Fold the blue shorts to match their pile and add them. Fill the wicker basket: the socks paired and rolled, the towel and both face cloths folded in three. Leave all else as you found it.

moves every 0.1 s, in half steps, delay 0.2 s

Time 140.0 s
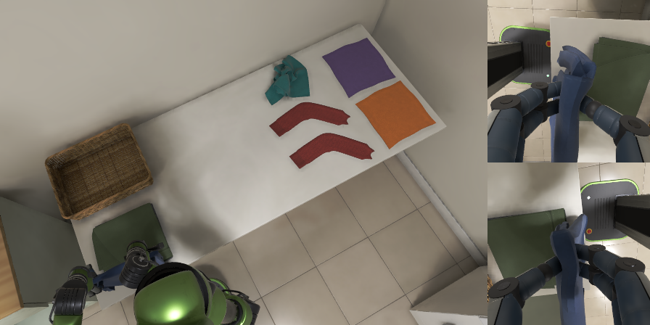C569 R404821285500600500541500409004t500489642i512510644m488510645e488787238 L359821265500600500459500591006t500512642i512489644m488489645e355783165

R491530522490500495500 L489530521490500495500
R488530527490500495500 L489528525490500495500
R488528529490500497500 L486528529492500496500
R488528529492500498500 L486526529492500496500
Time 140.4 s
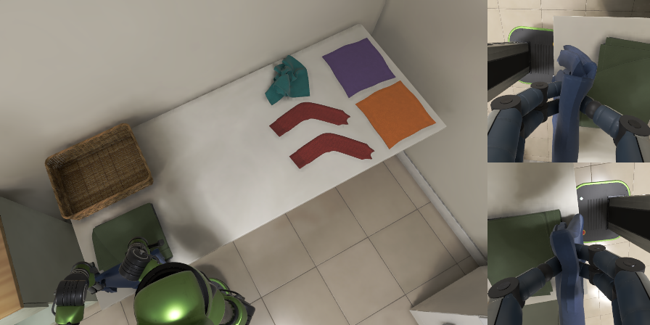C569 R403827287503600492541492409004t500490642i512510644m488510645e484788238 L358827267503600493459508591006t500512642i512489644m488489645e358785170

R488526527492500498500 L488526527492500498500
R489526525494500498500 L489526525492500498500
R489526525494500498500 L489526525494500498500i500519491
R489526525494500498500 L489526525494500498500
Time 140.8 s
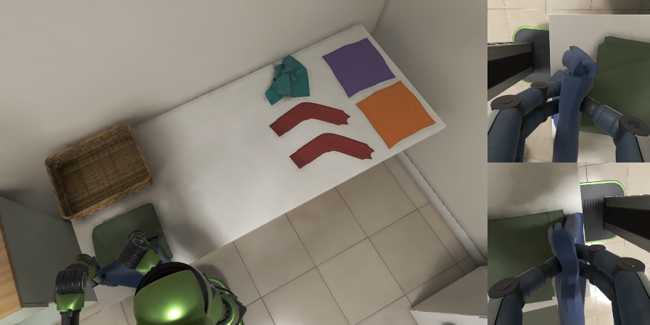C569 R401832292506599486541485410004t500490642i512510644m488511645e477790239 L355833272506599487460514590006t500512642i512489644m488488645e361788178

R488524527494500498500 L489524525494500498500
R488524527494500496500 L488524527494500498500
R489522525 L489522525494500498500
R491520524496500498500 L489518523496500498500
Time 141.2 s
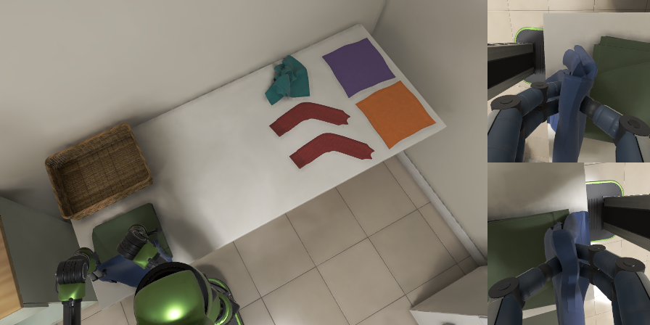C569 R399837297507598483540481411004t500490641i512510644m488511645e472791242 L353837277507598483460518590006t500512642i512489644m488488645e361789185

R491516522496500498500 L491516520496500498500
R493514518 L493512516
R495510512496500500500 L495510512498498498500
R498506508 L496506508
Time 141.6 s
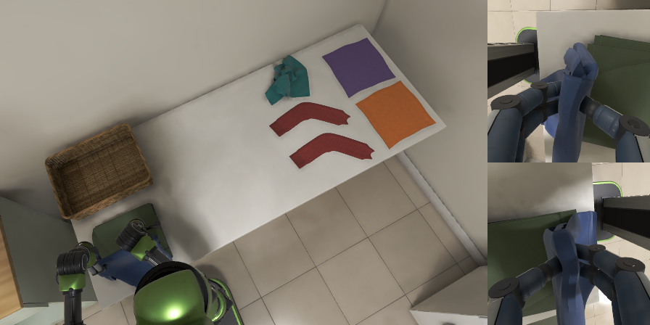C569 R397841302509597479540477411004t500490641i512510644m488511645e467791245 L351841282509598480460522589006t500512642i512489644m488488645e361791192

L498504504498500500500
R500500502
hold
hold
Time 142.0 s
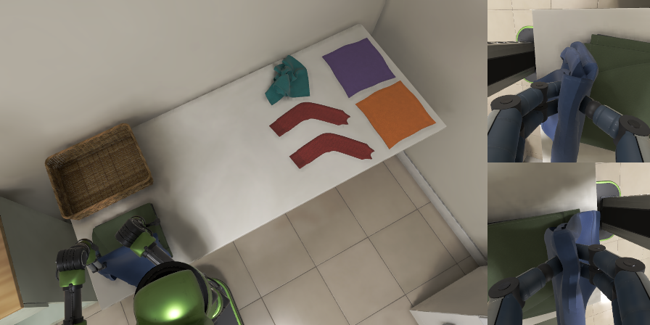C569 R396843304510597478540476412004t500490641i512510644m488511645e464791247 L350843284510597479460523589006t500512642i512489644m488488645e361791194

hold
hold
hold
R502498498 L502498498
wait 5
R500502502 L498502502
R498504508498502498500 L496504508498500500500
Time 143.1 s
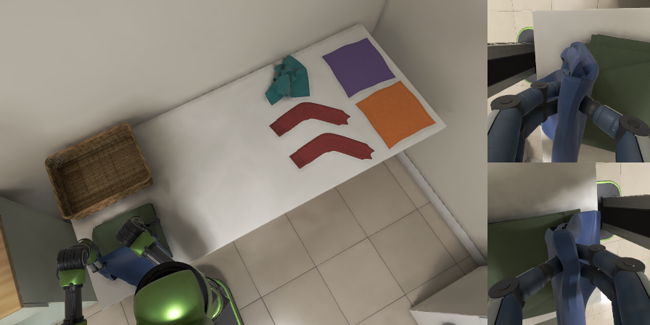C569 R396843304509597478540476412004t500490641i512510644m488511645e464791247 L350843284509597478460524589006t500512642i512489644m488488645e361791195

R493510516496502498500 L493508516496500498500
R491514522496500498500 L491512524496500498500
R488518529494500498500 L486518529494500498500
R486520535492500498500 L484522533494500498500
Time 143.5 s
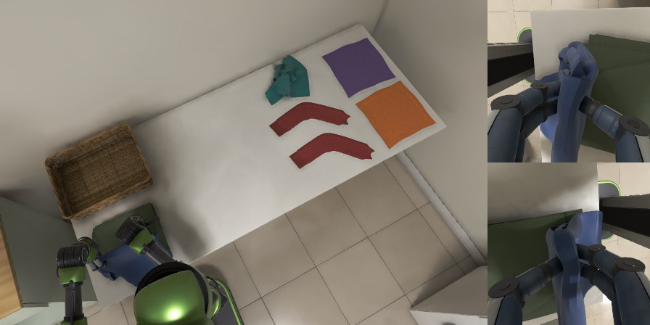C569 R395844306510597476539474412004t500490641i512510644m488511645e463791248 L349844286510597477460525588006t500512642i512489644m488488645e361791197

R484524537492500496500 L484526537492500496500
R482526539492500496500 L484526539492500496500
R482528541492500496500 L482526541490500495500
R482528541492500498500 L480526541492500496500
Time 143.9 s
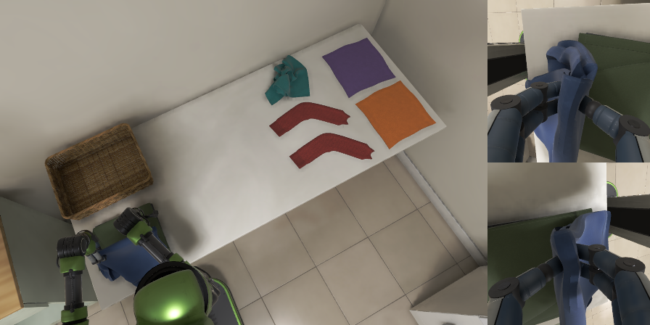C569 R392848312513595472539469413003t500490641i512510644m488511645e457791253 L347849292512595472461530587006t500511642i512489644m488488645e360792205

R482528541492500498500 L482528541492500496500
R484526541492500498500 L482528541492500498500
R484526541492500498500 L482526541492498498500
R484526541492500496500 L482526539492498498500
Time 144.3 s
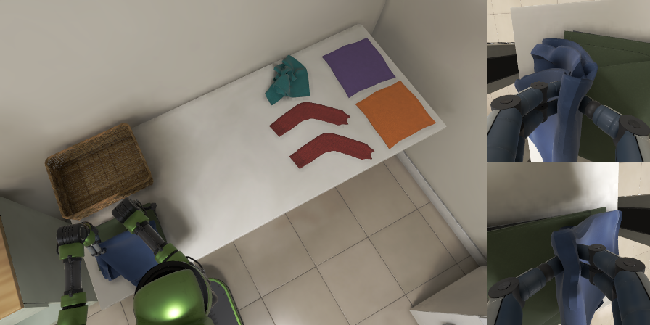C569 R389854320515593466538463415003t500490641i512510644m488511645e449790261 L343854299515593467462536585006t500511642i512488644m488488645e358791216

R482528541492500496500 L482528539492500498500
R482528539492500498500 L482528541492500496500
R482528539494500498500 L482528541492500496500
R482528541494500498500 L482528541494500496500
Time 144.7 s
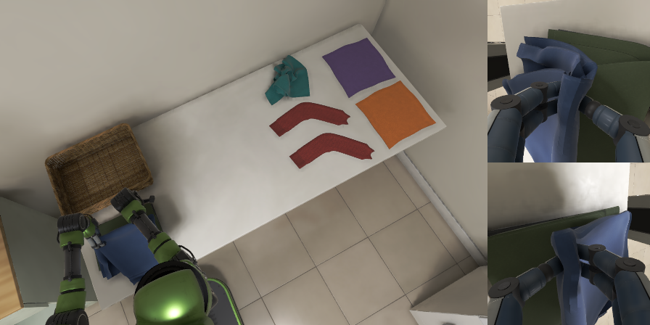C569 R385859327517591461537458417003t500490641i512511644m488511645e441787270 L340859307516591462462541583006t500511642i512488644m488488645e355789228

R482528541494500498500 L482528541494500498500
R482528541492500498500 L482528539492500498500
R484528539492500498500m500479489 L484528539492500498500
R484528539494500498500 L484528537492500498500
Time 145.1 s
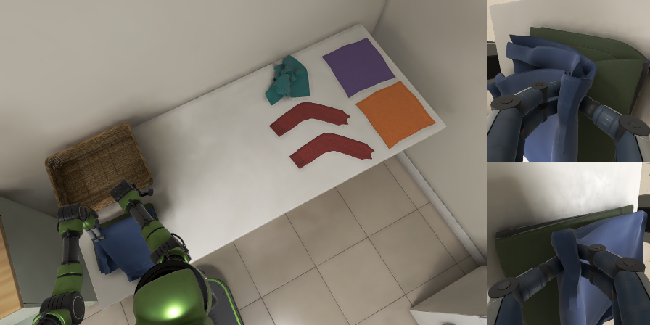C569 R382865334519588457536453420003t500490641i512511644m488511645e434782280 L337865314519589458464546581006t500511642i512488644m488488645e352784240

R484528535496502498500 L486524531494500498500
R489520525496502498500 L489518523496500498500
R495506512e433394586 L491512518498500498500
R502498500e459430554 L493508514
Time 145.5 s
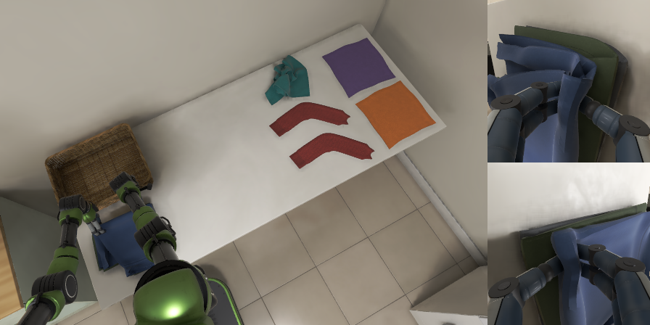C569 R379870341521586453535449422003t500490641i512511644m488511645e423771294 L334870321521586453465551578006t500511642i512488644m488488645e348776256

Re483468523 L498504508500500500500e487458547
Le492476530
hold
hold
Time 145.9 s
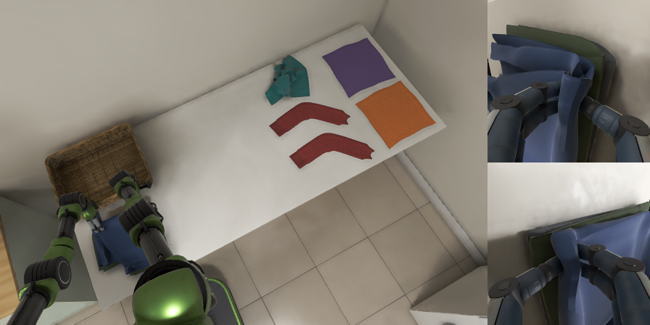C569 R378871343521585452535448422003t500490641i512511644m488511645e415757305 L333872323521585452465552578006t500511642i512488644m488488645e345768265

hold
hold
R504496496 L500496496
Rt500521489i500481491m500479490 Lt500478488i500519492m500521490
Rt500511495i500491496m500489495 L500496496498500500500t500488494i500510496m500512494
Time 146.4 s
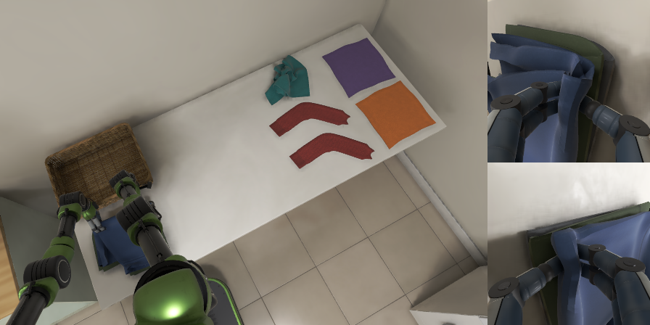C569 R378871343521585452535448422003t500490641i512511644m488511645e413754307 L333872323521585452465552578006t500511642i512488644m488488645e345767266

Rt500493502i500507501m500506500 Lt500506501i500494500m500495499
Rt500481504i500517502m500517501 Lt500517503i500484502m500485501
Rt500479504i500518502m500518501 Lt500518504i500483502m500483502
Rt500482503 Lt500516502i500487501
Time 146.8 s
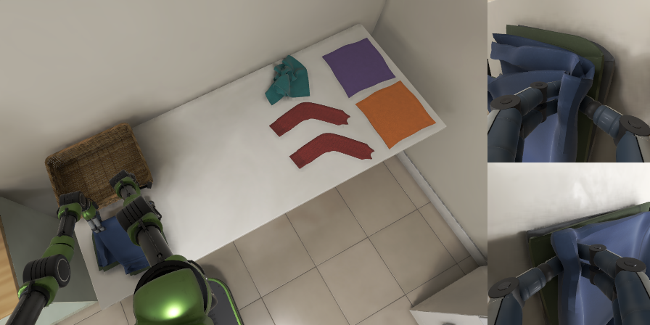C569 R378871343521585452535448422006t500489642i512512645m488512646e413754307 L333872323521585452465553577010t500513642i512487645m488486645e345766267

Rt500494501i500505500m500505500 Lt500511501i500495500m500494500
Li500499500m500499500
hold
Rt500501500
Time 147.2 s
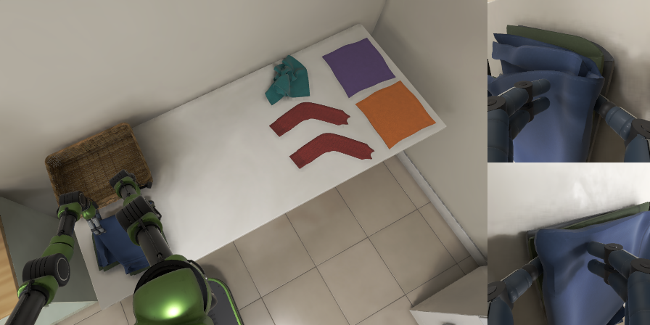C569 R378871343521585452535448422043t500469646i512529647m488529647e413754307 L333872323521585452465553577043t500531645i512471646m488471647e345766267

Lt500503501
Lt500502501
R502496496
R502498498e526550469 L502498494502500500500t500501501
R502496498502498500500e537570454 L502496494
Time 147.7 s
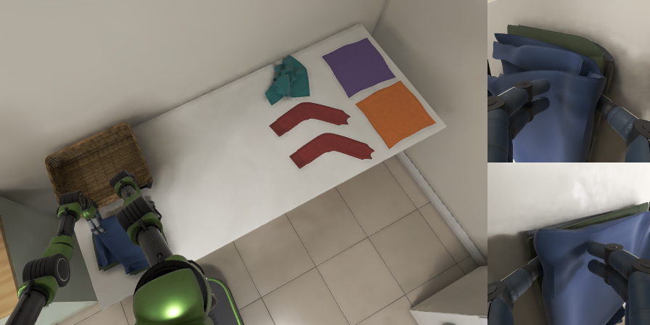C569 R378871343521585452535448422042t500470646i512529647m488529646e413754307 L333872324521585452465552578045t500533646i512471646m488471647e345766267

R504496496506498502500e539570452 L502496494504500502500t500501500
R502494496508500502500e528544463 L502494496506500502500t500500499
R502494498508500504500 L502494496508500504500t500498499
R500494502510500505500 L500494498510500505500t500497500
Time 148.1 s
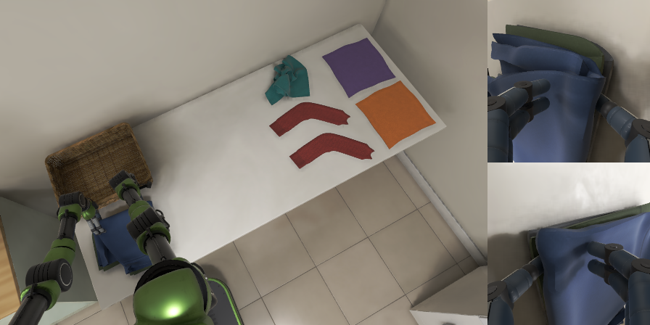C569 R378871343521586454535450421042t500470646i512529647m488529646e419764300 L332872324521586454465551579045t500533646i512471646m488471647e345769264

R500496504512500505500 L500494498512500505500t500498500
R500496504514500505500 L500492500514500505500
R500496502514500507500 L500492500516500507500
R500494502516500507500 L500490502516500507500
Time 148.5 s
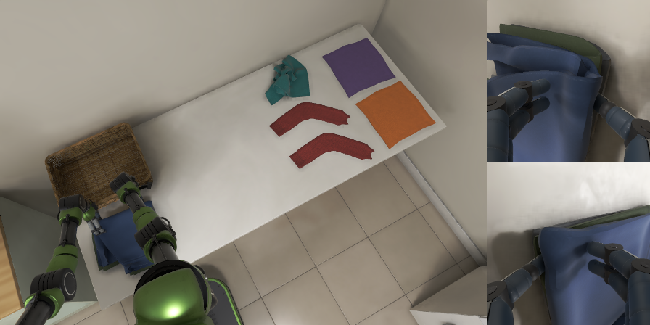C569 R378871344518590459536456418042t500470646i512529647m488529646e423771294 L332871324518589459463545582042t500531646i512471646m488471647e347774257

R500494502516500507500 L500492502516500507500
R500492504516500507500 L500492502514500507500
R498492504514500507500 L500492502514500507500
R498492504514500507500 L498490504514500507500
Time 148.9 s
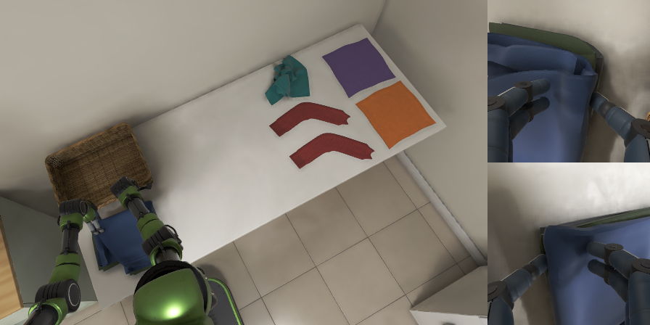C569 R378870345515594468538465415042t500470646i512529647m488529646e428776288 L332870325514594468462535585042t500530646i512471646m488471647e349779250

R500490504516500507500 L498490504516500507500
R500488502516500507500 L500488502516500507500
R500484498516500507500 L500486500516500507500
R500482496514500507500 L500482498516500507500
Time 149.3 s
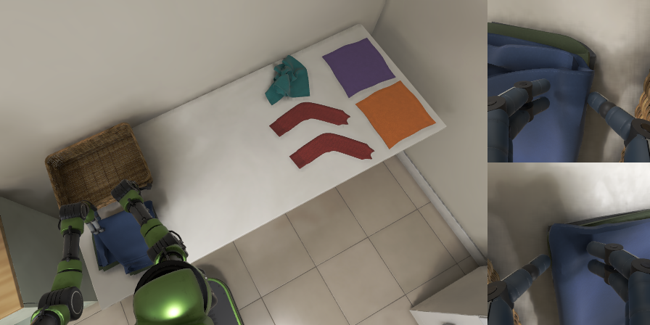C569 R377869346511597477539474412042t500470646i512529647m488529646e431780283 L331869326511597476460526588042t500530646i512471646m488471647e351782244

R502478496514500507500 L500478498514500507500
R502474496514500507500 L502472498514500507500
R502468498516500507500 L502468498514500507500
R502466498514500505500 L502468496514500505500
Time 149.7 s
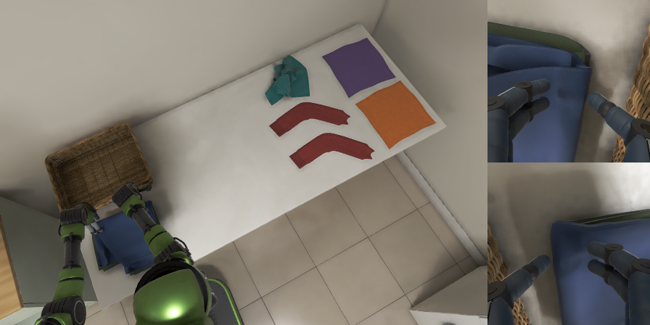C569 R377865346507599485540484410042t500470646i512529647m488529646e436784277 L331865326506599485460516590042t500530646i512471646m488471647e353785237

R502468496512500505500 L502468494512500505500
R502470494508500502500 L502470494510500505500
R504470492506500502500 L504470492
R505470490506500502500 L505470490506500502500
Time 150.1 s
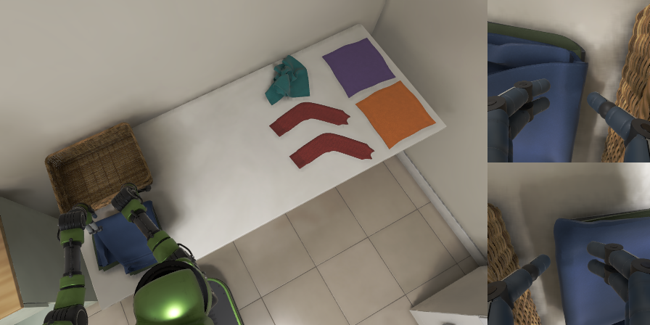C569 R377860346503600493541492409042t500470646i512529647m488529646e440786272 L331860326503600493459508591042t500530646i512471646m488471647e355788231

R507472486 L507470486
R507472484504500502500 L507472484504500502500
R507474484504500502500 L507472484504500502500
R507476486504500502500 L507476484504500502500
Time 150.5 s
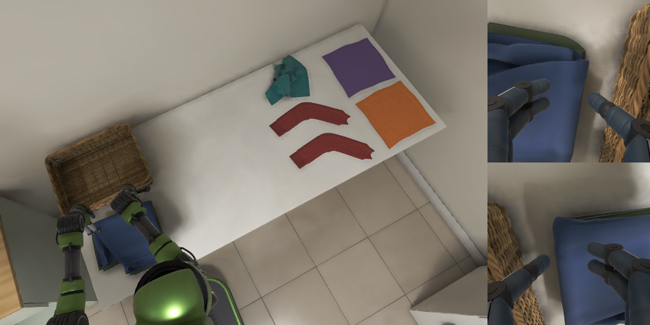C569 R378855345502600496541496409042t500470646i512529647m488529646e443788268 L332855324502600496459504591042t500530646i512471646m488471647e356789226

R507478486504500502500 L507480486
R507482488 L507484488502500500500
R505486490 L505488490502500500500
R502490494502500500500 L504488494
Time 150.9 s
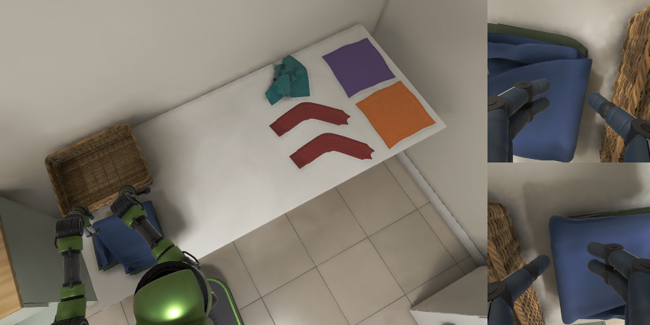C569 R379851342501600499541499409042t500470646i512529647m488529646e446789265 L333851322501600498459502591042t500530646i512471646m488471647e357790222

R502494494
hold
hold
hold
